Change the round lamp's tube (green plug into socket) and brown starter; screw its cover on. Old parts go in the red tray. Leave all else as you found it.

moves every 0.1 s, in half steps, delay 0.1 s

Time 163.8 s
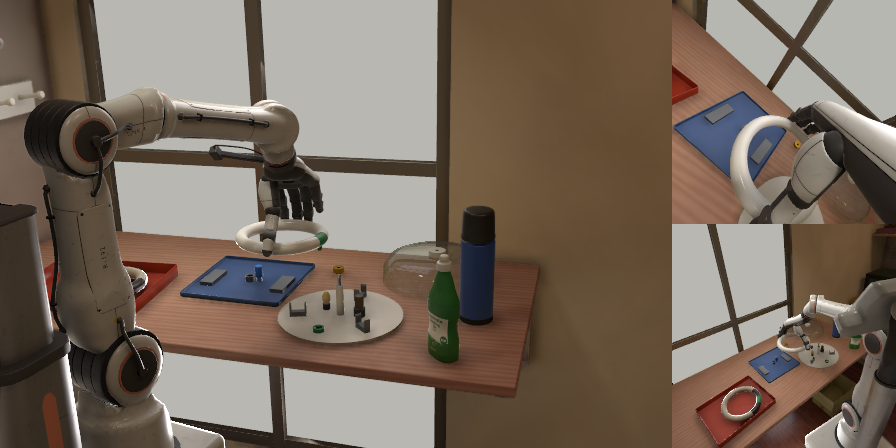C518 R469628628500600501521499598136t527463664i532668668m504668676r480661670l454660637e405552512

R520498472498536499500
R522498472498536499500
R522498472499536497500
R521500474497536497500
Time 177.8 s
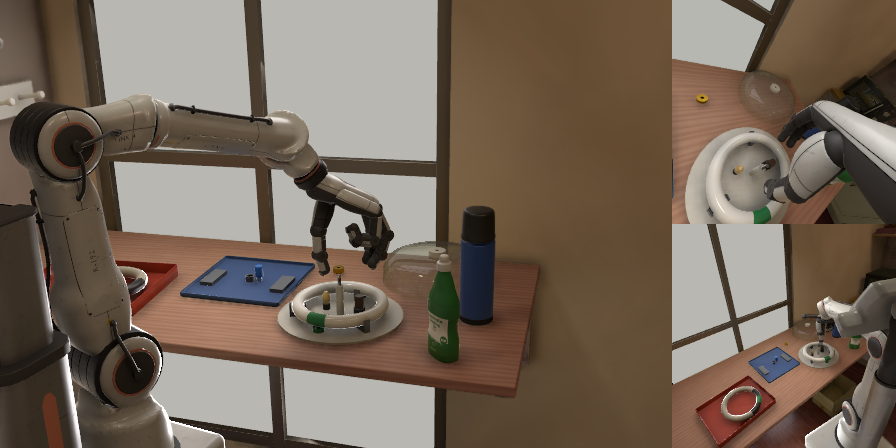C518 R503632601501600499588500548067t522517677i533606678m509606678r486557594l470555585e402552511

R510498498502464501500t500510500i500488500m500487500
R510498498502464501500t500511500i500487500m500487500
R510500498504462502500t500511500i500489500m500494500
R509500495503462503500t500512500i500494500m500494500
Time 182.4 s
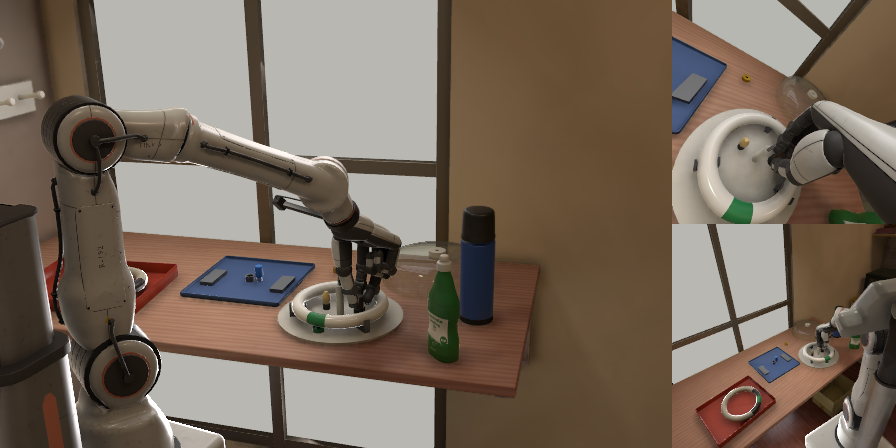C518 R507649599500600499552501586006t525552677i533581678m508577677r486560580l469559572e411551519

R499496502501444503500
R499496502501436503500t494520493i498489496r500501499
R500496500502430501500
R500496500502428501500
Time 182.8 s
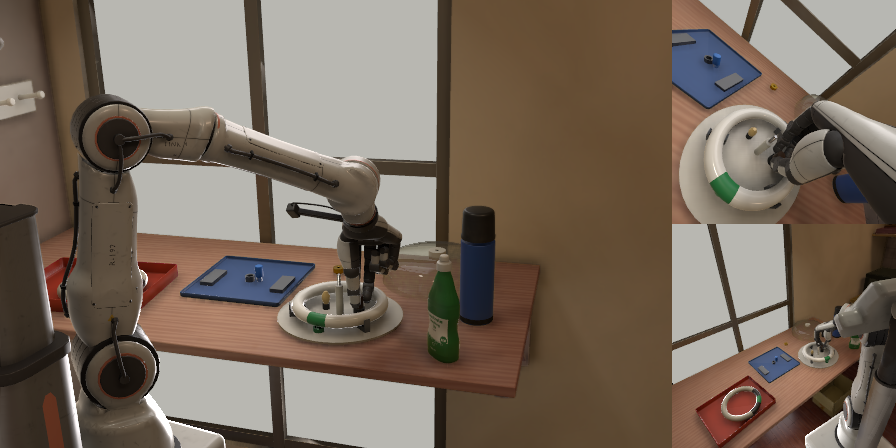C518 R508649599501600499511501599006t526553677i533581679m508578677r486561579l469559572e422552524

R501496498501448503500t494519493
R501496498500476504500
hold
hold
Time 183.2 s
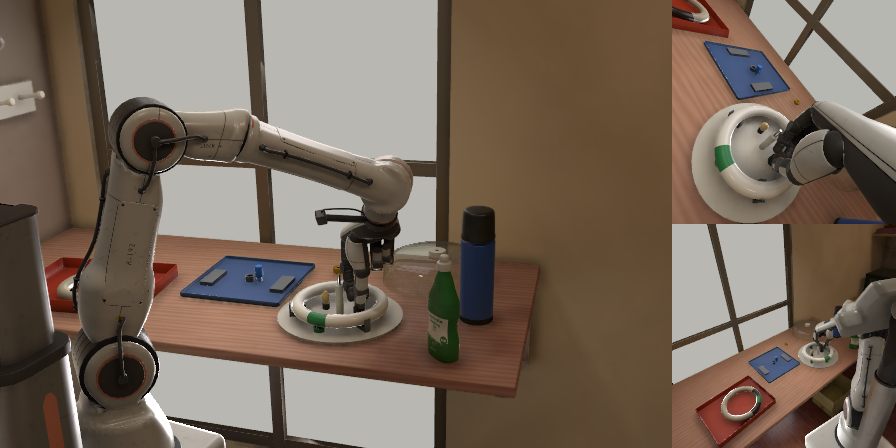C518 R508650599500600500480500598006t522553677i534581678m509580678r486561579l469559572e430554528

R500496500500502500500t497517494i498490496
Rt499508498i499496499m500496499
R498496499498502499500t501500500i500501500m500501500
R498496499498508499500t500499500
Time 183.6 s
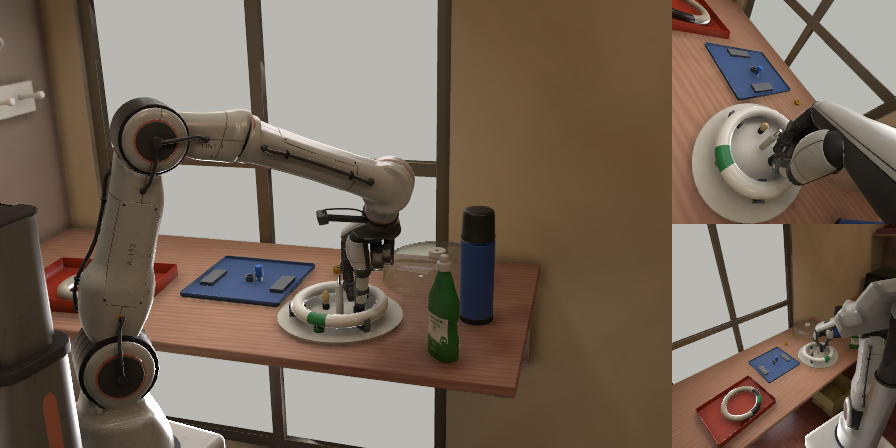C518 R508649599500600500481500598007t522552677i534581678m509580678r486561579l469559572e430554527

R498498499500536500500t500499500i500502500m500502500
R498498499500564500500t500498500i500502500m500502500
R496498498499570497500t500497500i500504500m500504500
R496500498499564497500t500497499
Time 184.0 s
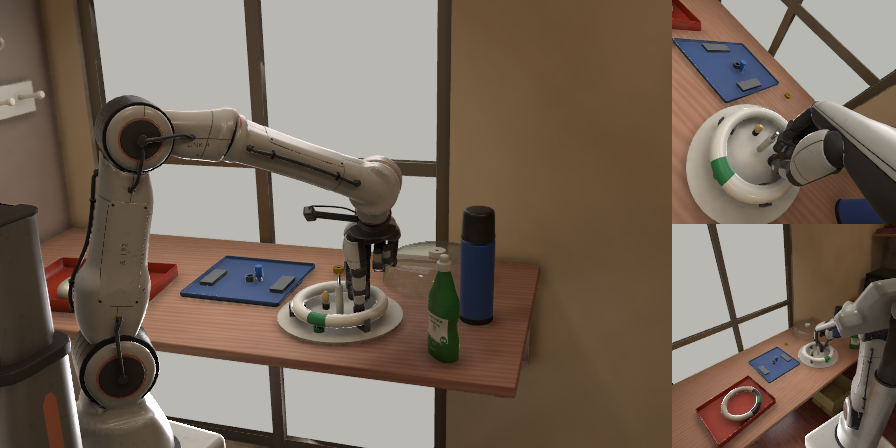C518 R508649600499600500513500599013t522549677i534584679m509583678r486561579l469559572e419552523

R496500498499558497500r500498503l501498503
R499500497499552497500t499500500r500499505l500498505
R498500499497546497500i500499500r500496507l501497508
R498500499497542497500r500498508
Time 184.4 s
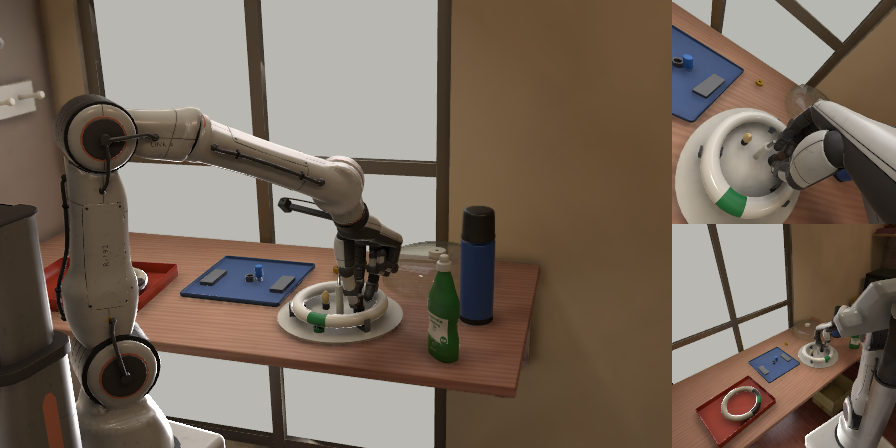C518 R507649600499600500552501585018t522547677i534586678m509585678r486559584l469557576e410551519

R498500499499540497500r500499506l500500504
R498500499499540497500r500501505l501500502
R498498499499538497500r500500503l501500502
R498498499498538499500r500500503l501500502
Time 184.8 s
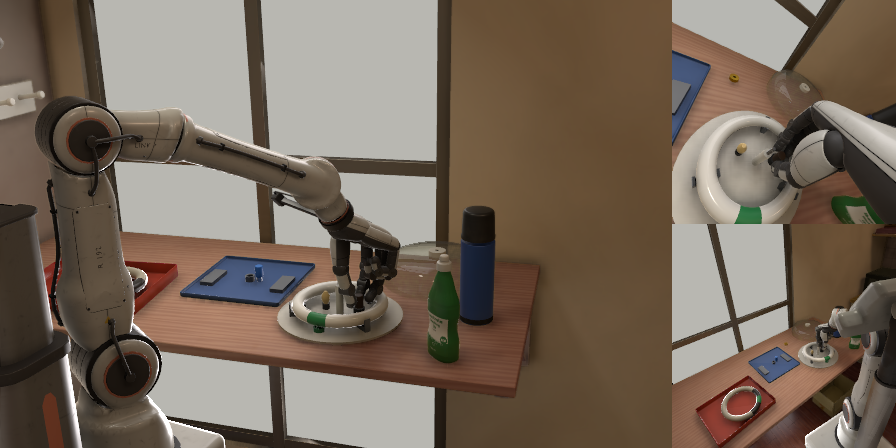C518 R507649600499600500575501566017t521547677i534585678m509585678r486558591l469556582e407551516

R500500500496540498500l500500502
R502500501497538497500r500500501
R502498501499524497500
Rl501499501
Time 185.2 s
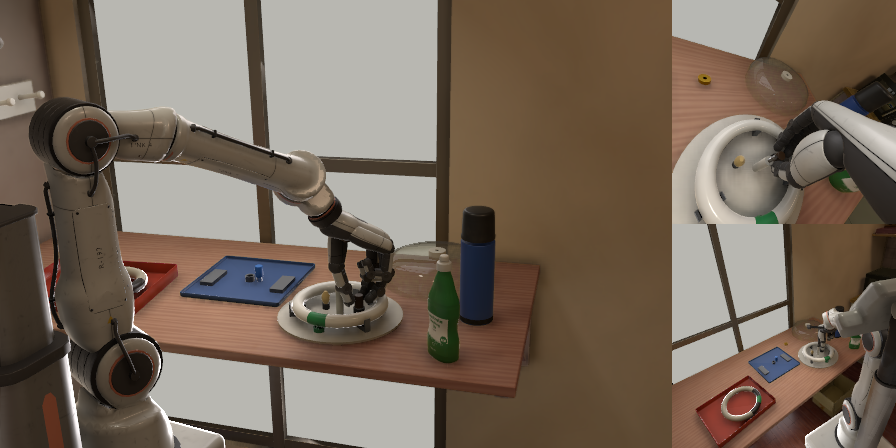C518 R507649600499600501591500542017t521547677i534585678m509585678r486557594l469556584e407551516

hold
hold
Rt500506500i500494500m500494500
hold
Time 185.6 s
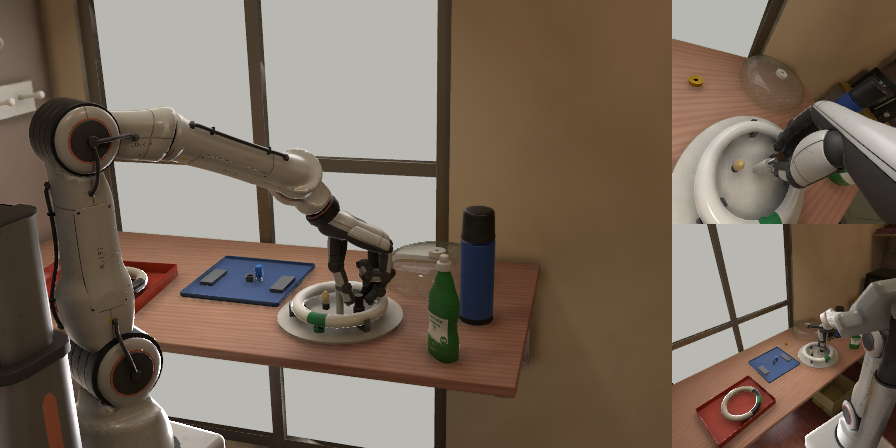C518 R507649600499600500591500541014t521548677i534584679m509584678r486557594l470555585e407551516

Rt500506500i500493500m500494500
R499500497500498500500t500501499i499498499m500494499
Rt500504499i499496499m500499499
R498502499500496500500t501512497i498493498m500496498r500500498l500501498
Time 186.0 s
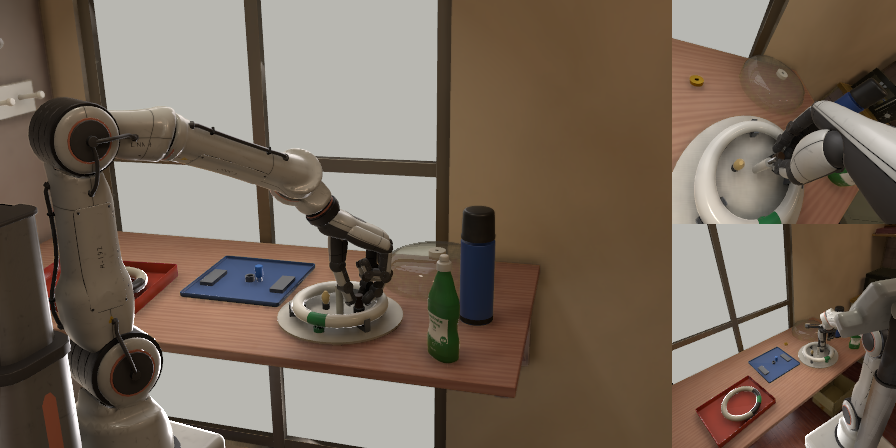C518 R507649600500600500591500542009t521550677i534582679m509579679r486557594l470555585e407551516

R498500499500482500500t501519494i498489496m500494496r500500496l501500496
R499500497499468502500t502523492i497487495m500491495r500500496l501501496
R501500498501462503500m499490495r500500496l501501496
R500500500502460501500i497486495r500500496l501501496
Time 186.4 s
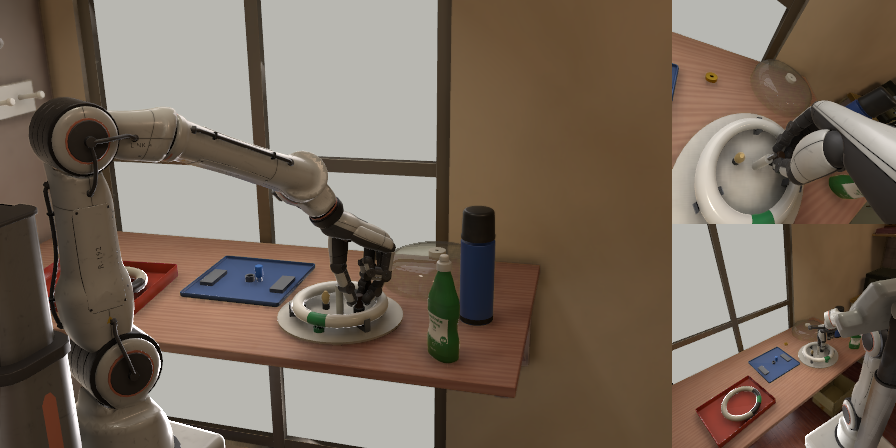C518 R507649600499600499581501559006t521553677i534581679m509579678r486557589l470556580e407551516

R498500499502460501500m499491496r500500496
R499500497502460501500r500501496l500501497
R501500498502460501500r500501496l500501497
R500498500502460501500
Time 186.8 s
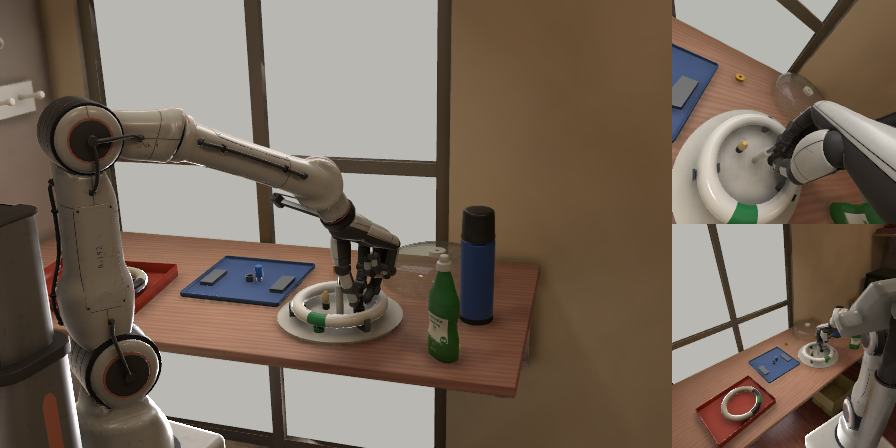C518 R507649600500600499560500580005t521553677i534581679m508578677r486558584l470558576e409551518

R500498500502456501500r499501496l500501497
R500498500502448501500
R500498500502442501500
R500498500501438503500r500502499l500501499
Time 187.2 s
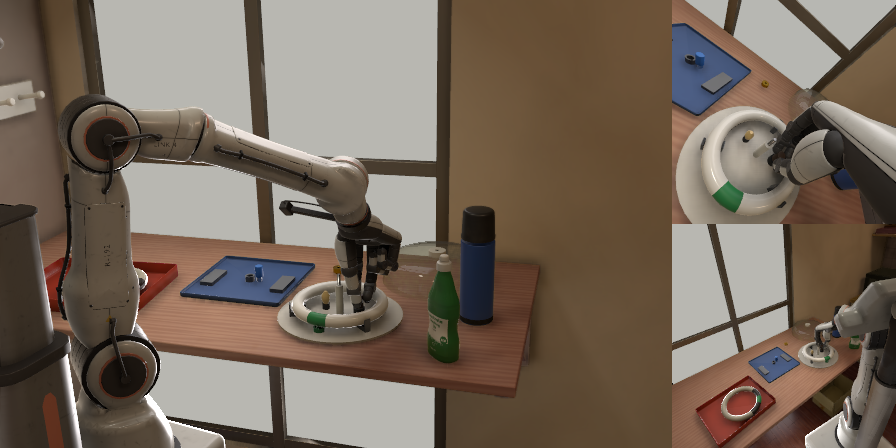C518 R508649600501600500525500597005t521552677i534580679m508578677r486558581l469559573e417552522

R500496500501428503500
R500496500501430503500
R499496497501458503500t503521493r499502499
hold
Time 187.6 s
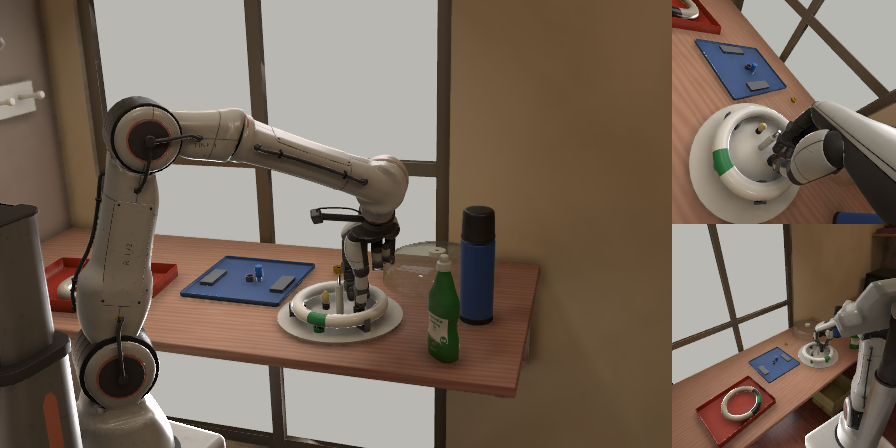C518 R508649600501600500481500598005t521552677i534580679m508578678r486560580l469560572e429554527

hold
R498498499500500500500
hold
hold
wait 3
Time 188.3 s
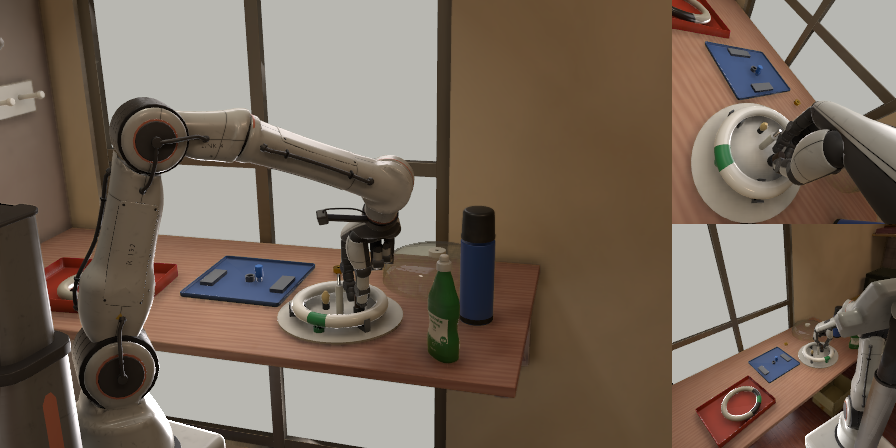C518 R508649600500600500480500598006t521552677i534580679m508578678r485561579l469560572e430554527

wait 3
Rt502513496i498492497m500495498
R498496499500502500500t500502500i500499500m500499500r501500500l499500500
R497496497t500499500i500501500m500501500
R497498497500506500500t500499500i500501500m500501500
R496500498500534500500t500498499i500502499m500502499
R496500498498564499500t500498499i500502499m500502499r499500500l501500500
